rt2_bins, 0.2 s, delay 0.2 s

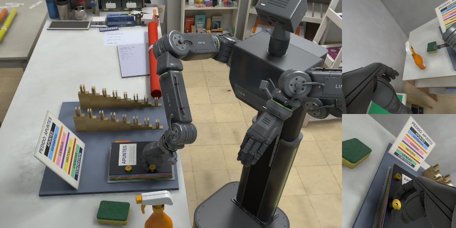R 556 -68 60, -1 0 -100, 53 -85 -1, 14, tips 10 25 104, 20 52 105, 5 52 105, -9 35 48, -18 34 43. L 443 224 305, 0 0 -100, -100 0 0, 81, tips 13 10 103, 18 -89 104, 3 -90 105, -11 -90 102, -24 -88 86. Base. Camera 1038 564 990, -50 -56 -66, -75 66 1

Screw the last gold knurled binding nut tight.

0 128 128 128 128 128 128 255 129 126 130 128 130 128 128 129 129 128 128 128 128 128 128 128 128 128 128 128 128 0 128 128 128 128 128 128 128 128 128 128 128 128 128 128 128 128 128 128
